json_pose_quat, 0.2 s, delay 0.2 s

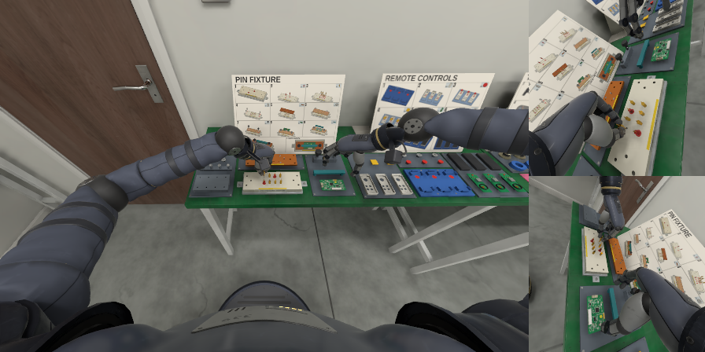R 498 -243 916, 0 0 -100, 56 83 0, 74, tips 15 2 125, 23 91 125, 7 91 125, -10 40 66, -22 39 59. L 528 1 862, 0 0 -100, -72 70 0, 0, tips 15 -36 124, 16 -54 126, 7 -45 62, -10 -42 56, -22 -42 51. Base. Head 0 52. Camera 125 0 1347, 62 0 -79, 0 -100 0
{"right": {"position": [0.498, -0.243, 0.916], "rotation": [0.000, 0.295, 0.955, 0.001], "gripper": 0.074, "thumb": [0.015, 0.002, 0.125], "index": [0.023, 0.091, 0.125], "middle": [0.007, 0.091, 0.125], "ring": [-0.010, 0.040, 0.066], "little": [-0.022, 0.039, 0.059]}, "left": {"position": [0.528, 0.001, 0.862], "rotation": [0.001, 0.389, -0.921, 0.001], "gripper": 0.000, "thumb": [0.015, -0.036, 0.124], "index": [0.016, -0.054, 0.126], "middle": [0.007, -0.045, 0.062], "ring": [-0.010, -0.042, 0.056], "little": [-0.022, -0.042, 0.051]}, "base": [0.000, 0.000, 0.000], "head": [0.000, 0.908]}

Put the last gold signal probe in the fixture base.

{"right": {"position": [0.498, -0.242, 0.916], "thumb": [0.015, 0.002, 0.124], "little": [-0.021, 0.039, 0.059]}, "left": {"position": [0.529, -0.001, 0.857], "thumb": [0.017, -0.046, 0.122], "index": [0.018, -0.044, 0.122], "ring": [-0.010, -0.042, 0.057], "little": [-0.021, -0.041, 0.052]}, "head": [-0.002, 0.908]}
